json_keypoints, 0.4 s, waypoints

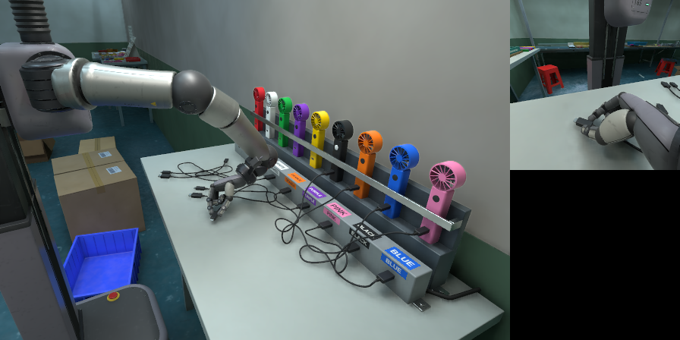R 362 -292 819, -51 -52 -68, -71 70 0, 2, tips 13 29 104, 13 51 105, 5 37 56, -8 35 50. Base. Camera 107 -940 1269, 45 78 -43, 87 -49 1
{"arm": {"points": [423.2, -229.7, 900.6, 370.0, -300.3, 818.6, 354.0, -284.6, 818.6], "thumb": [13.4, 29.0, 104.4], "index": [13.1, 51.1, 105.3], "middle": [5.5, 36.9, 55.8], "ring": [-8.3, 35.1, 49.5]}, "base": [0.0, 0.0, 0.000]}

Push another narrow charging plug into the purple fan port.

{"arm": {"points": [435.3, -188.3, 950.6, 420.8, -275.8, 869.1, 401.6, -270.2, 869.0], "thumb": [13.6, 33.9, 103.1], "index": [13.7, 46.5, 104.0], "middle": [5.5, 37.0, 56.7], "ring": [-8.3, 34.4, 49.2]}, "base": [0.0, -0.2, 0.000]}
